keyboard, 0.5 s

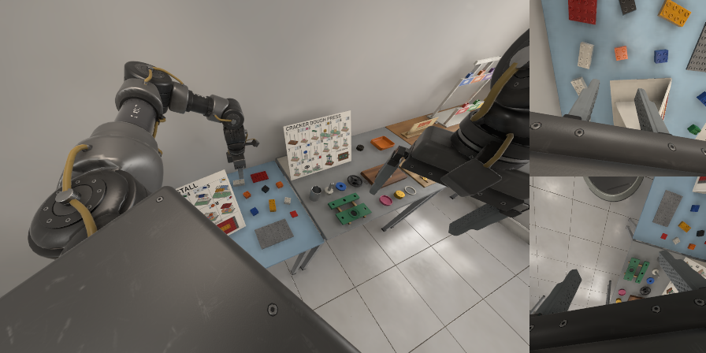R 247 254 151, 0 100 0, -78 0 62, 110. L -113 605 540, 0 100 -1, 26 -1 -97, 50. Base. Camera 805, 0 77 64, 100 0 0

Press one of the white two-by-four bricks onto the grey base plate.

L> a32 f94 w63 e2
